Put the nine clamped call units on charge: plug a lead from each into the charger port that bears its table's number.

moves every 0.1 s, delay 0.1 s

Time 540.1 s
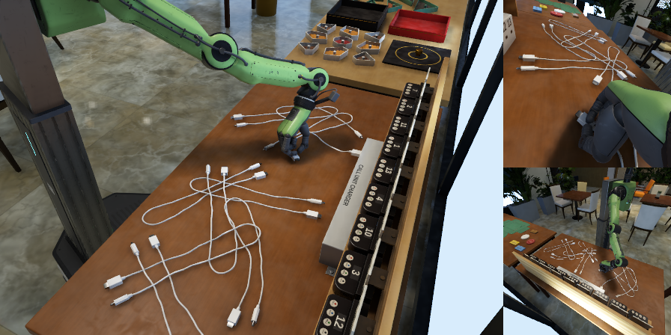C541 R533683473518596478417503444000t518538606i519557608m507544574r490540566e477612492

R496501498499501501500
hold
R500500500
Ri500499500
hold
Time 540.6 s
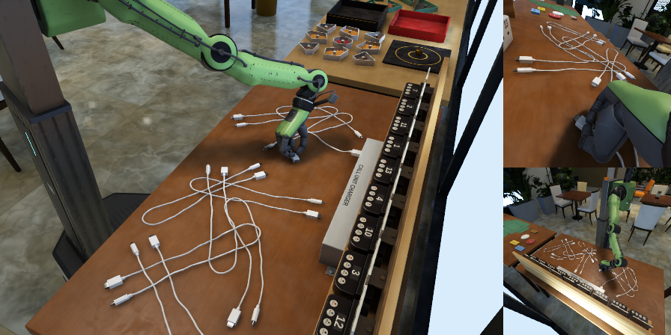C541 R531683472517596477417501444000t518538606i519557608m507544574r490541566e476613492

R500499500
R500497500
R498497500499500500500
R497499500499500501500
hold
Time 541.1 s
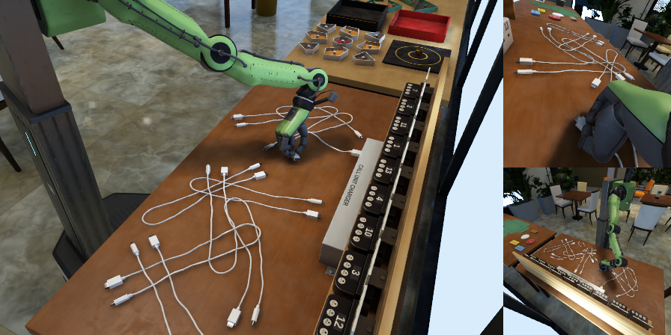C541 R531682472517596476417501444000t518538607i519556608m507544574r490541566e476613491

hold
hold
R499500501t500493500i499508500
hold
hold
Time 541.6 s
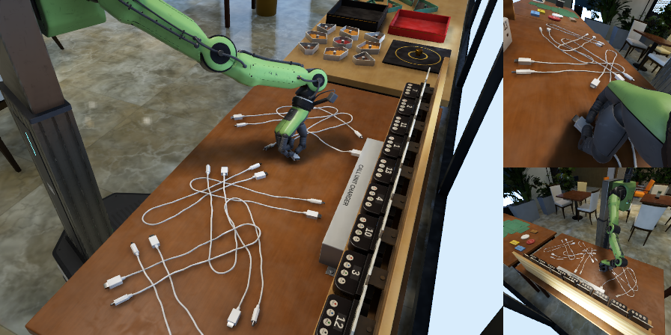C541 R530683472516596476417500444002t518534606i518560608m507544574r490541566e476613492

R500501500
R500504500500500499500
R500506500
R499507500501500499500
R500507500t499498501
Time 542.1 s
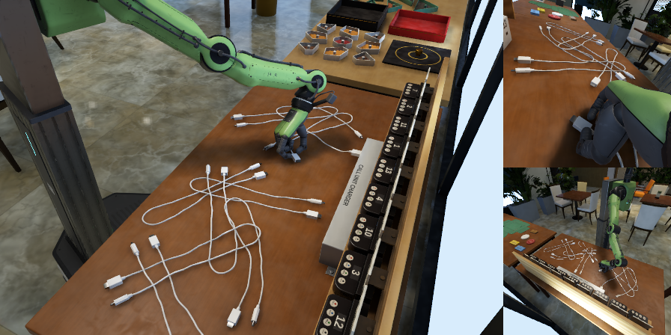C541 R530684472517596476417501444007t518532605i518564608m507544574r490541566e476613492

Rt499497502
Rt498496503
Rt498495504
R498505499t498495505
Rt498494505
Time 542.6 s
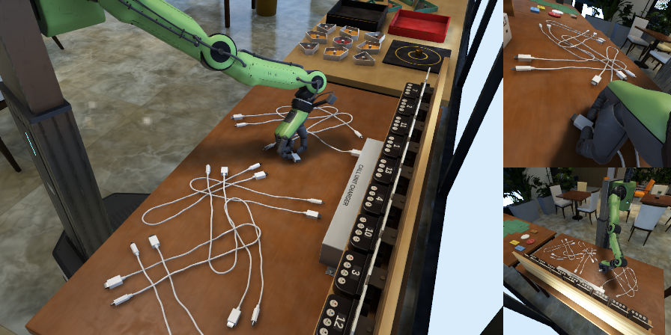C541 R531684472518596477417502445006t518533603i518564608m507544574r490541566e476613492

R499502500t498494506
R499498499499499501500t497493506
R500497499
R500499498
R501501499t501502499
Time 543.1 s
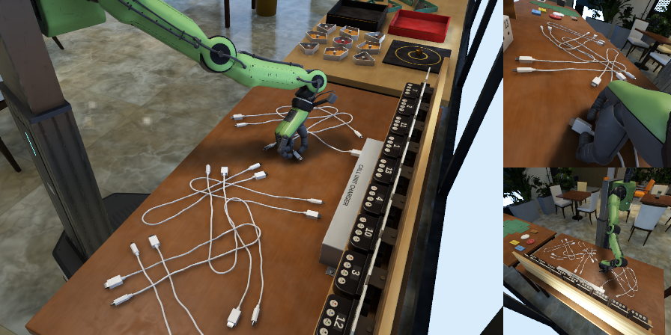C541 R531684472517596476417501444012t516526609i518564608m507544574r490541566e476614492

R500506500501500499500t502504497
R500507501
R500504500
R500501500500500500500
hold
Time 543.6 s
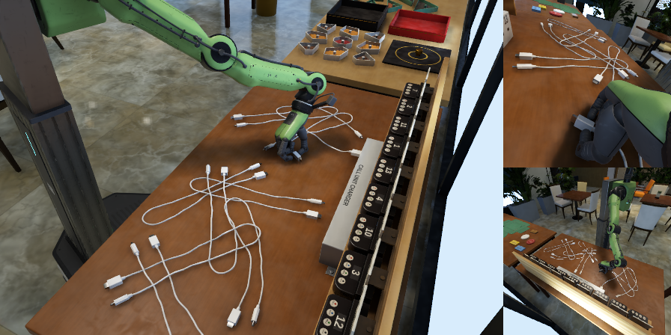C541 R531686472518596477417502444009t518530607i518564608m507544574r490541566e476613492

hold
Rt500504500i501495500
hold
Ri501495500
Rt500502500i500496500
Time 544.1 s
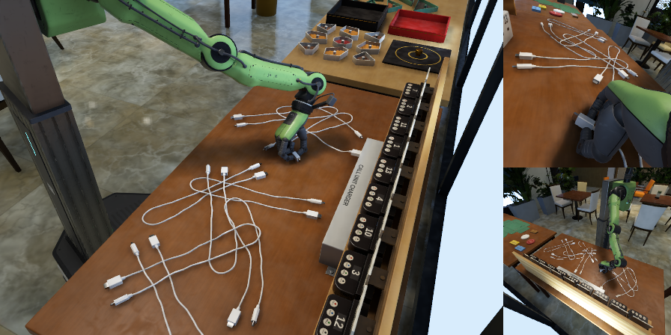C541 R531686472518596477417502444004t518533607i519560608m507544574r490541566e476613492

Rt500502500
Rt500502498i500496498r500500499
Rt501509494i502491494m500500497r500500497
Rt502514491i503487491
Rt502512493i502490494m500500497r500500497
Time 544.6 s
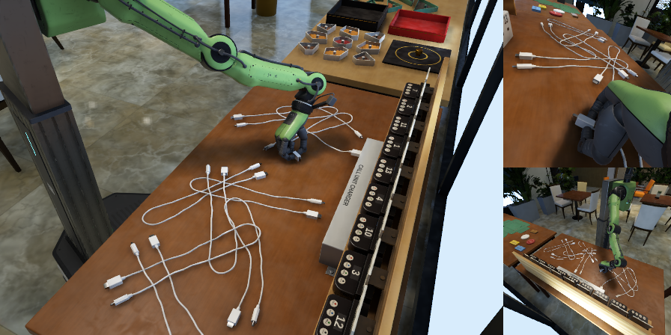C541 R531686472518596477417502444001t517534606i519556607m507544572r490541564e476613492

Rt502513494i502489495m500500497r500500497
Rt501511494m500500497
Rt501510495i502490496m500500497r500500497
Ri502492496m500500497
Rt501508495i501493496m500500497r500501497
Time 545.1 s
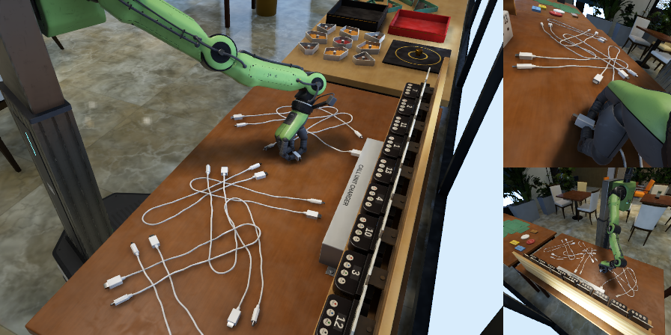C541 R531686472518596477417502444001t518534606i519556607m507544568r490541560e476613492

Rt501507496i500494497m500500497r500501497
Rt501506497i500495498m500500497
Rr500501498
R500498500t501505497i501496498m500501498
R500491500500501501500r500501499
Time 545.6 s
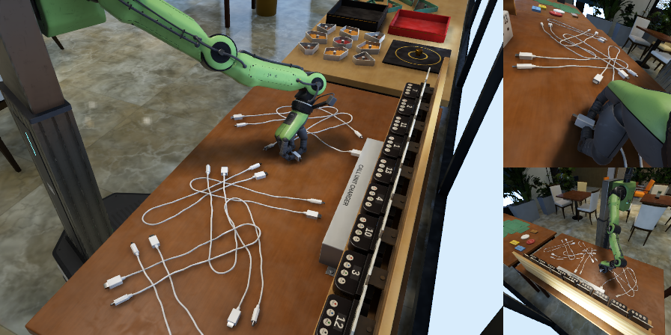C541 R531686472518596477417502444001t518534607i519556608m507544564r490542556e476613492

R501482500499503503500
R502472500500507504500t500504497
R502466500500509504500
R503464500501510504500i500496498
R502468499501509503500
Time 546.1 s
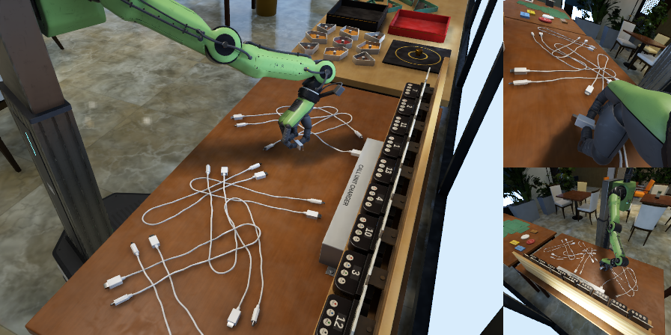C541 R532675472511596476413498451001t517534606i519556607m507545563r490543555e480608492

R501481499
Rt501505497
hold
hold
R499499501
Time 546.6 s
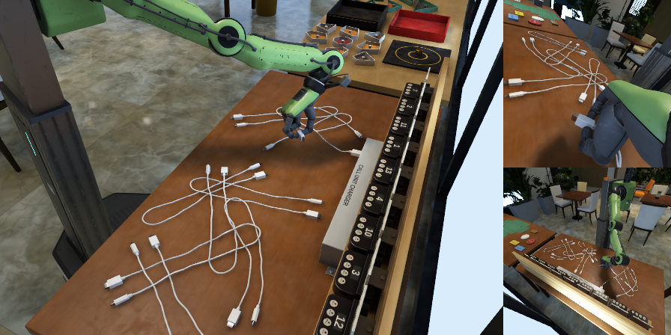C541 R532667472507597476409496458001t518534606i519556607m507545563r490543555e483602492

R499494501e501492501
R500485500e501483501
R500477500e501477500
R499474500e501476500
R499473500e501476500
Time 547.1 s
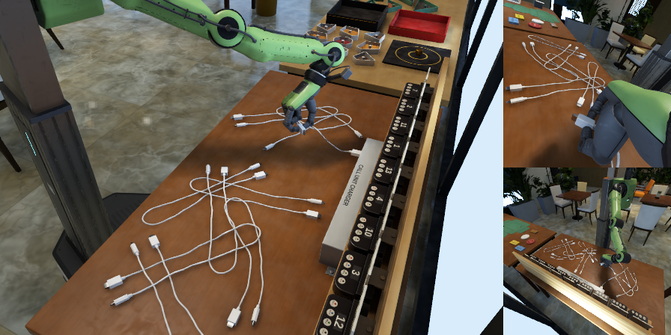C541 R532659472507597476409496458001t518534606i519556607m507545563r490543555e482597492

R499476500e501476500
R499483500e501479501
R499492500e501489501
Re500498500
hold
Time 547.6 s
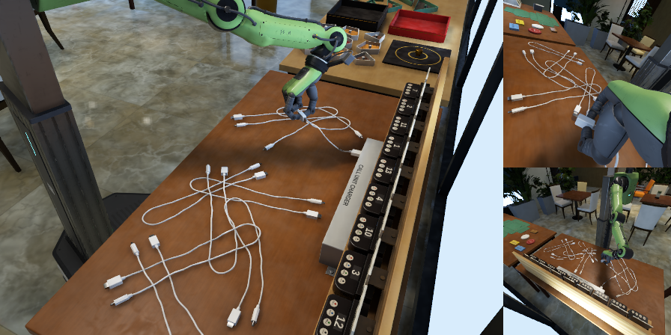C541 R532651472507597476409496458001t518534606i519556607m507545563r490543555e482586492

R501499500
hold
hold
B507500496
B519500489
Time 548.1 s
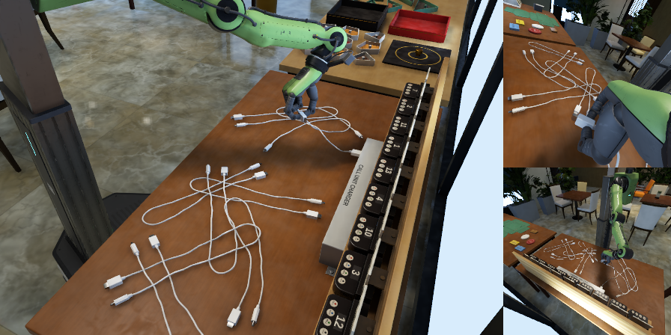C541 R532651472507597476409496458001t518534606i519556607m507545563r490543555e482586492

B533499481
B546499474
R502502501500501501500 B555498469
B561498466
B562498465
